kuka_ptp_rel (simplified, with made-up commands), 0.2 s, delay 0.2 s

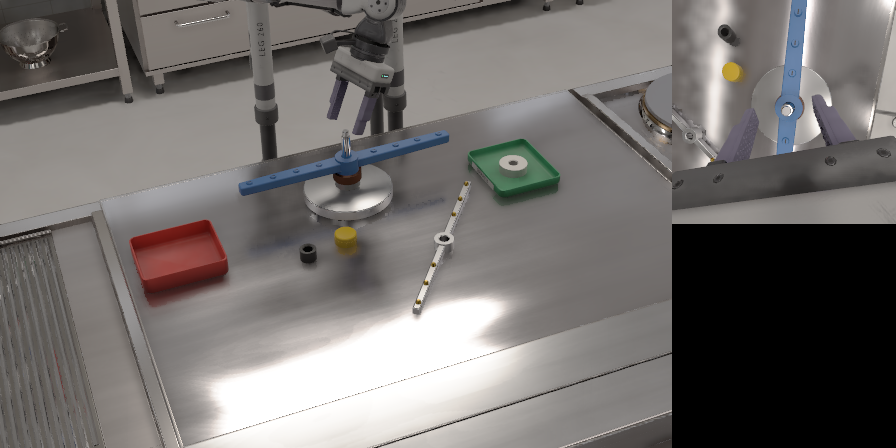R joints 56 112 -80 116 -88 102 118, 704 -33 164, 22 -37 -90, -85 -53 1, 62. Torso joints 638. Camera 2325 -223 1152, -80 8 -60, 13 99 -4

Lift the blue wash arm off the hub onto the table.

PTP_REL {A1 -0.43, A2 -1.69, A3 -3.22, A4 1.30, A5 -2.73, A6 -1.85, A7 1.63}
